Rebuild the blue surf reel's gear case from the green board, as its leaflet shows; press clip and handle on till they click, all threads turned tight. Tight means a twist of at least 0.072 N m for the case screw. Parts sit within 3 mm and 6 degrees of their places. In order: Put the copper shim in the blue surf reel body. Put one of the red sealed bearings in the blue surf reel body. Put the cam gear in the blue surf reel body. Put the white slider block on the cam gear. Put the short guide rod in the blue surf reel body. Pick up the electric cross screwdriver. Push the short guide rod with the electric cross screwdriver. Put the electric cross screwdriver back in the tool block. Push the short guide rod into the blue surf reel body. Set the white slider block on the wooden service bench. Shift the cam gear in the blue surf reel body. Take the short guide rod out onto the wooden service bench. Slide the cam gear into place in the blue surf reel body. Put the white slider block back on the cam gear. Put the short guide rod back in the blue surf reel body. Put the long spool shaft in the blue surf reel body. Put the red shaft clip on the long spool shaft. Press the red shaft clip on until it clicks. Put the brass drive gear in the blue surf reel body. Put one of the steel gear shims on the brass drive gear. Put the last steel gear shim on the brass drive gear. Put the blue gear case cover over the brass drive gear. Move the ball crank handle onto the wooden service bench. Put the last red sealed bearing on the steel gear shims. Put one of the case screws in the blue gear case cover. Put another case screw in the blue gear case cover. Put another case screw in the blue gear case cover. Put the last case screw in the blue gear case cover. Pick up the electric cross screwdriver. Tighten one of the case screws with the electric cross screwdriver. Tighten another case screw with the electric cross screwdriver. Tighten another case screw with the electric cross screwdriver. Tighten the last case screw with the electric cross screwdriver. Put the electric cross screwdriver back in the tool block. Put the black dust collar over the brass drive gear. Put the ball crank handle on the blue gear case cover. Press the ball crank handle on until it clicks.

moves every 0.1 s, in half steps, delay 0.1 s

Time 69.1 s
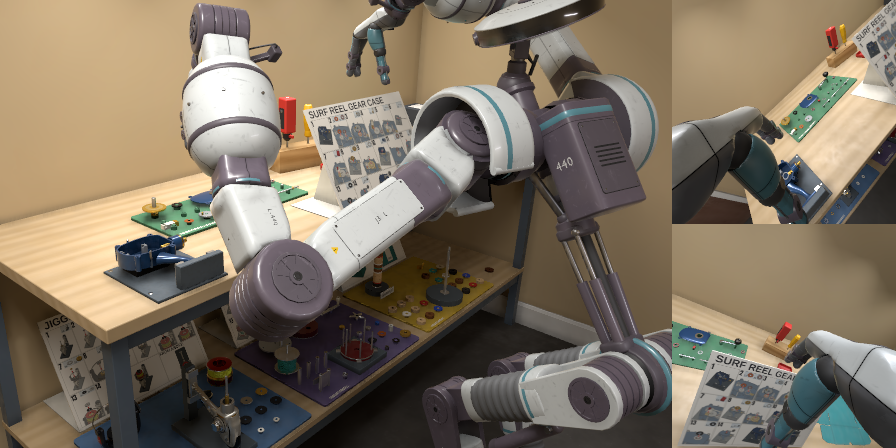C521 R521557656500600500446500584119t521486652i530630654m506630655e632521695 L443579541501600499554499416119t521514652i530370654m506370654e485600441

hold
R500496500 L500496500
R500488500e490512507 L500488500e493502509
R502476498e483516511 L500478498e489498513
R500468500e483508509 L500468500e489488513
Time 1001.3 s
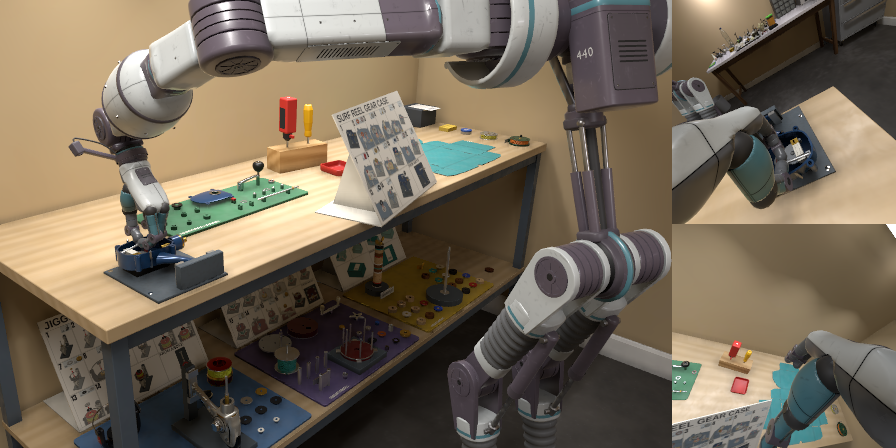C521 R540503693500600500456500590119t521486652i530630654m506630655e644497718 L405633550487599502420489558000t525452633i528434636m509445581e461521502

Lt500501500i500499500
hold
Lt500502500i500498500
hold
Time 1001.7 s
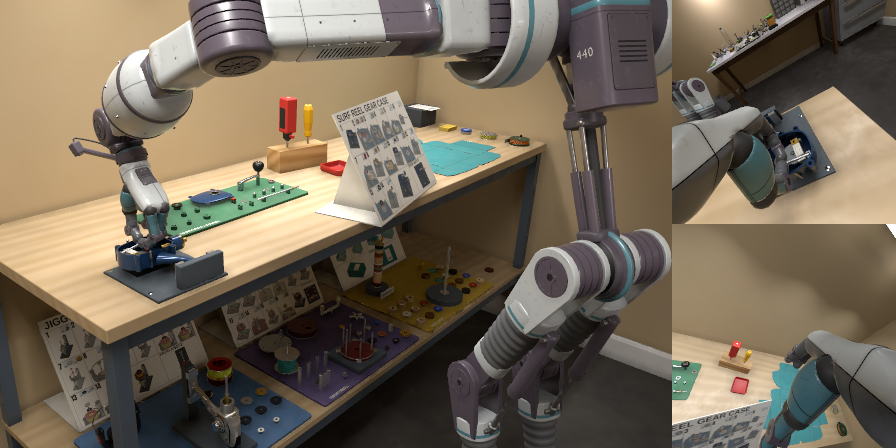C521 R540503693500600500456500590119t521486652i530630654m506630655e644497718 L405633550487599502420489558000t524453633i528433636m509445581e461521502

Lt500504500i500497500
Lt500508501i499492500m500501504
Lt500509501m500500507
Lt500509501m500500508
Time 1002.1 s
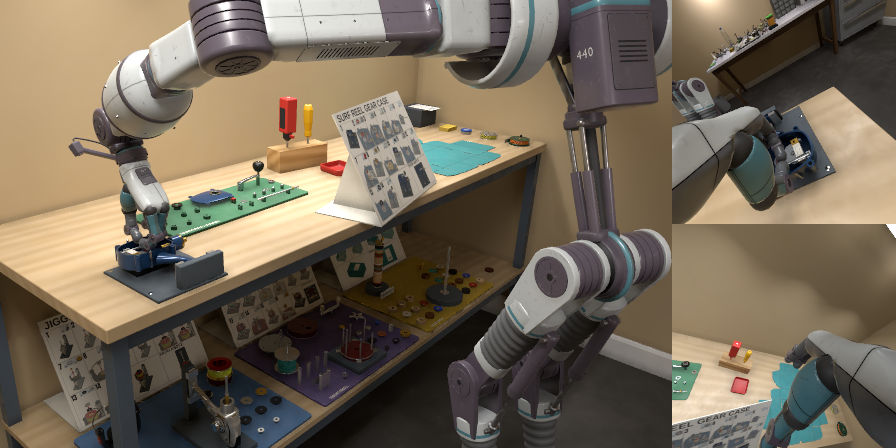C521 R540503693500600500456500590119t521486652i530630654m506630655e644497718 L405633550487599502420489558000t525456633i528430636m509445582e461521502

Lm500500507
Lt499506501m500500505
hold
hold
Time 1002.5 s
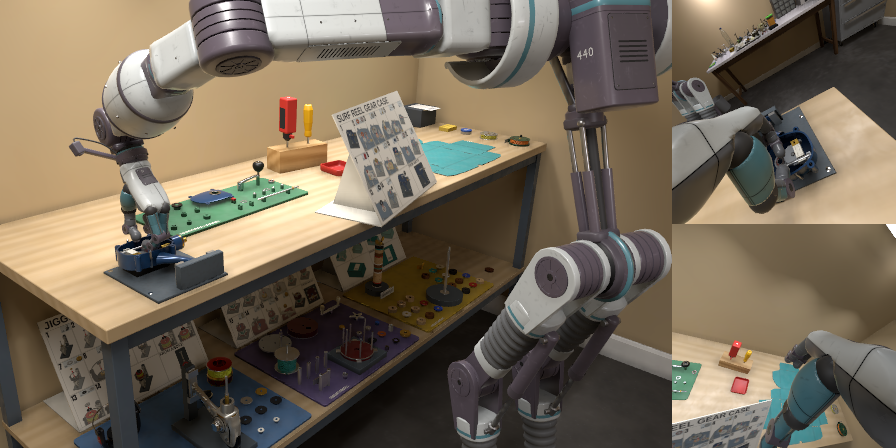C521 R540503693500600500456500590119t521486652i530630654m506630655e644497718 L405633549487599502420489558005t524461632i527424636m509446591e461521501

Lm500500501
hold
Lt500505502
hold
Lt500505503
hold
L498498502
L498494502t499505503
L498490502
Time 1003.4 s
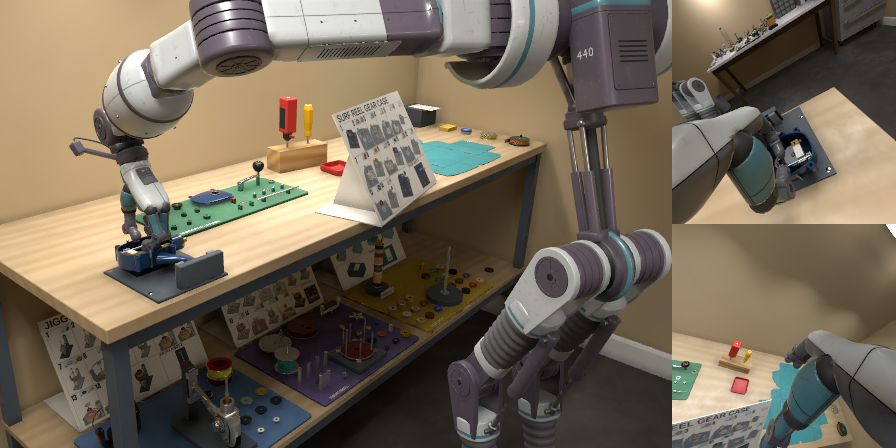C521 R540503693500600500456500590119t521486652i530630654m506630655e644497718 L405633549487599502420488558008t524463634i527424636m509446593e461521501

L500486500t500498500
L500478500t500495499
L498470500t500494498
L498470500
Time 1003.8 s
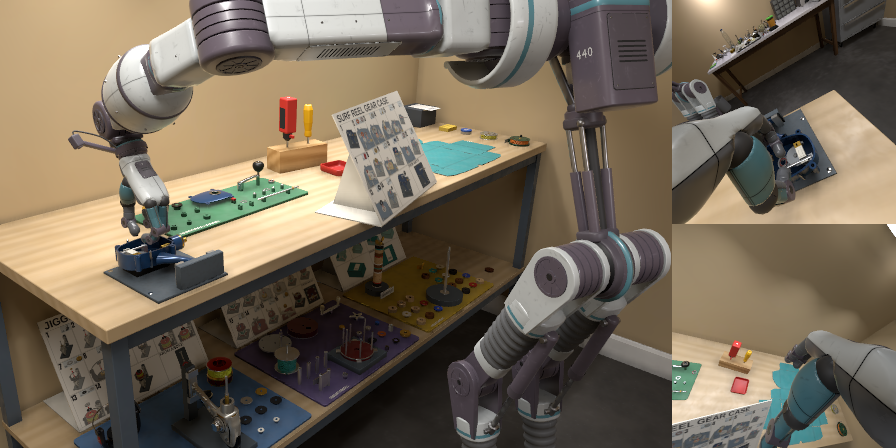C521 R540503693500600500456500590119t521486652i530630654m506630655e644497718 L405629550487599502420488558007t524462634i527424636m509446593e461521500

L500476498
L500486500
L500494500
hold
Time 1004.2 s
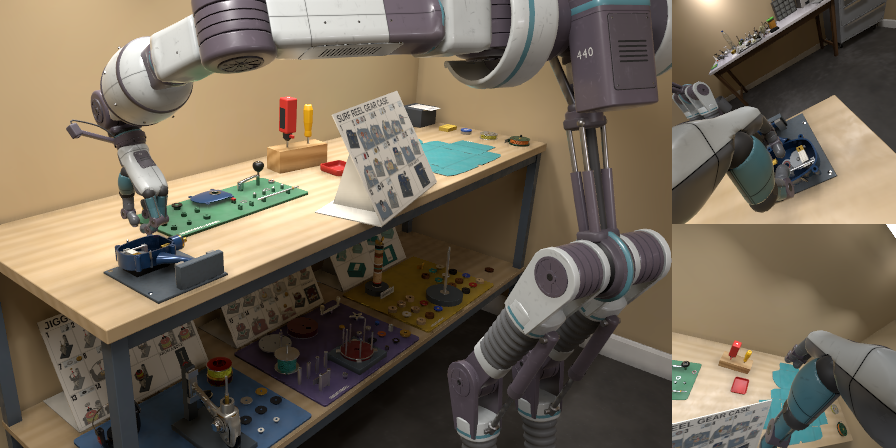C521 R540503693500600500456500590119t521486652i530630654m506630655e644497718 L404624550487599502420488558004t524460633i527424636m509446593e462520498

hold
L494492511
L488484521
L489486518
L494494509
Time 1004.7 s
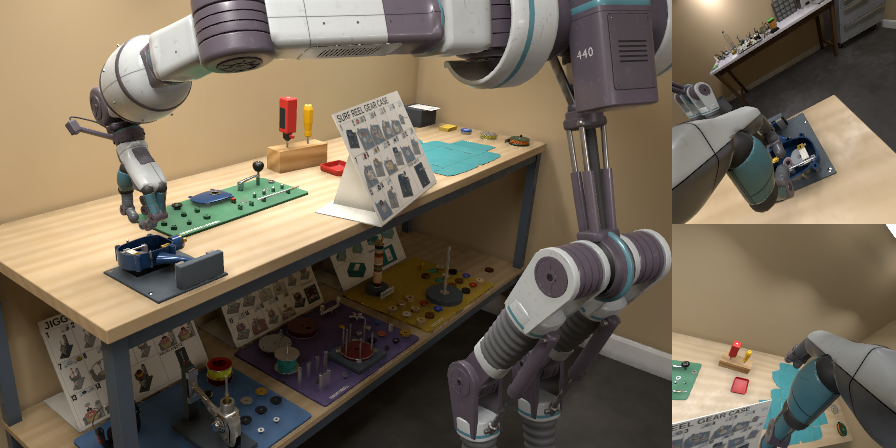C521 R540503693500600500456500590119t521486652i530630654m506630655e644497718 L403622552487599502420489558004t524460633i527424636m509446593e462520500

hold
hold
hold
Lt501500501i499498502m500500501
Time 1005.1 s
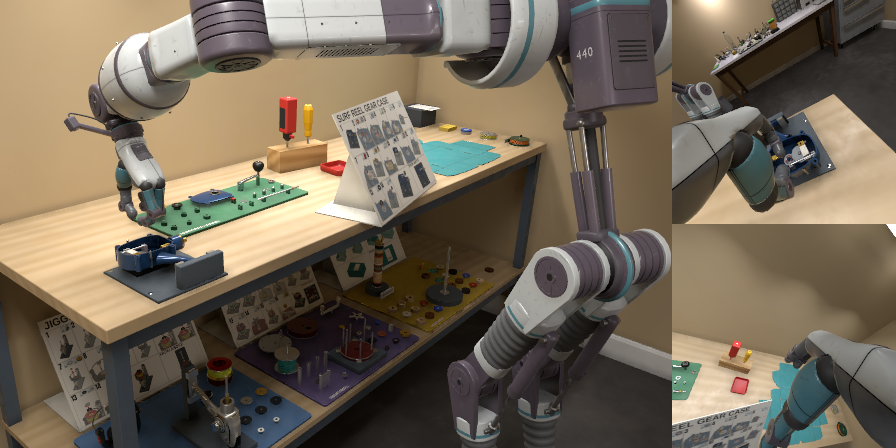C521 R540503693500600500456500590119t521486652i530630654m506630655e644497718 L402622553487599502420489558004t524460633i527424636m509446593e461520501

Lt501509510i499488512m499499514
Lt500526519i500467519m498488538
Lt500545518i505454515m499453556
Lt499543509i505460505m501428546
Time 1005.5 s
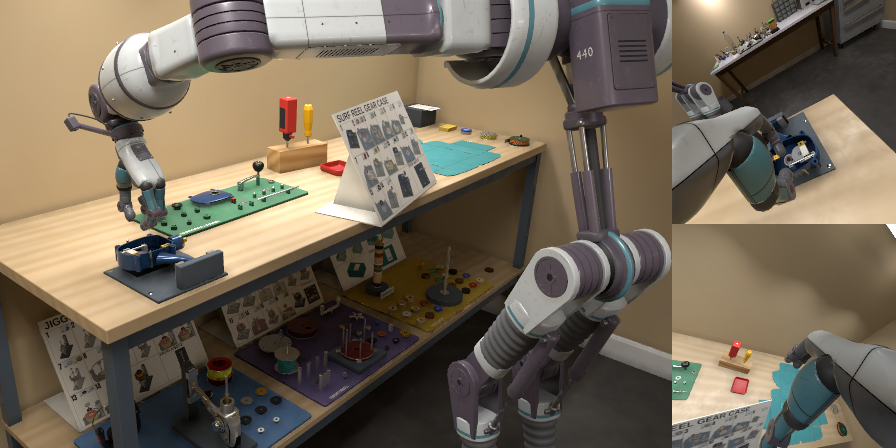C521 R540503693500600500456500590119t521486652i530630654m506630655e644497718 L402622553487599502420489558021t525469643i526411649m508445609e461520500

Lt499528501i507478499m502446524
Lt498512498m502469503
Lt498505498m501487499
Lt498503499i501499500
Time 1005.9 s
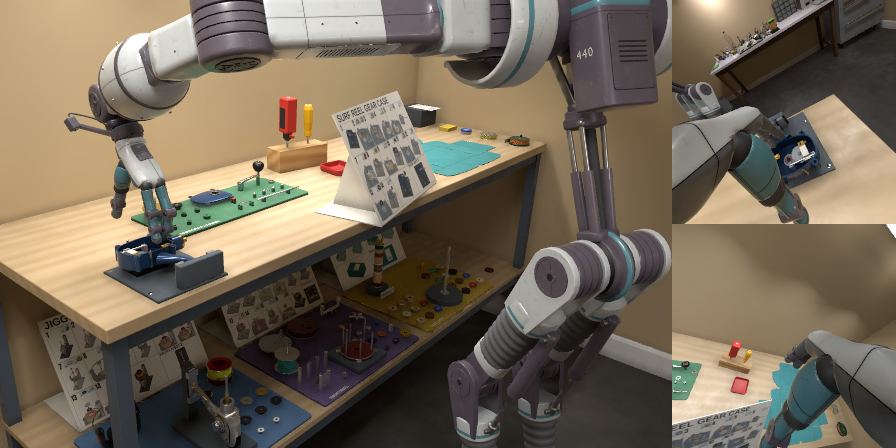C521 R540503693500600500456500590119t521486652i530630654m506630655e644497718 L402622553487599502420489558117t523512653i533371654m509377655e461520500

hold
hold
hold
hold
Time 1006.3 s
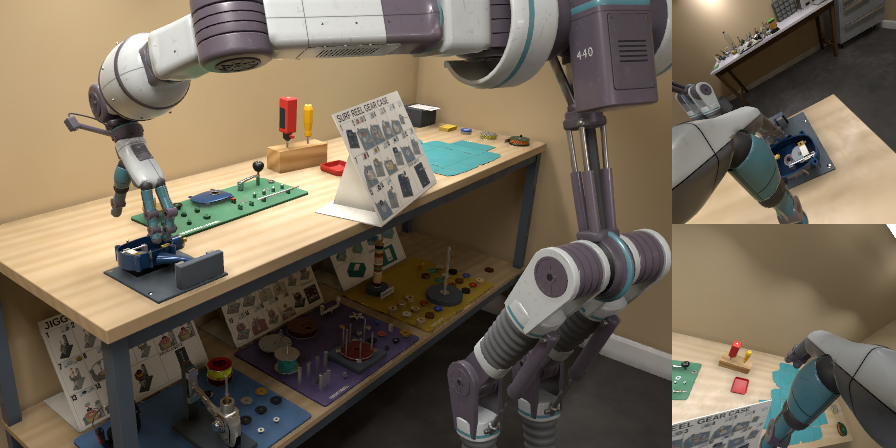C521 R540503693500600500456500590119t521486652i530630654m506630655e644497718 L402622553487599502420489558119t521514652i534371654m509370654e461520500

hold
hold
Re500500500 Le498492502
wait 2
Re500500500 Le498490502
